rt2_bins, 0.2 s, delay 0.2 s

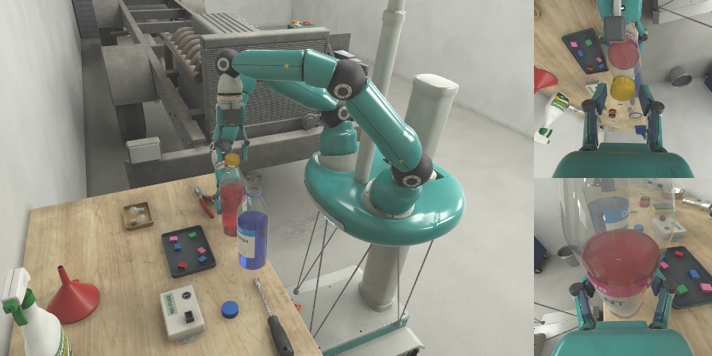R 528 35 89, 13 94 -32, 99 -14 0, 75. L 526 23 256, 8 28 -96, -97 25 0, 52. Camera 787 841 759, -34 -76 -56, -92 39 3

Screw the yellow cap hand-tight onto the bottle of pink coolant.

0 128 128 128 128 128 128 77 128 129 128 113 131 150 116
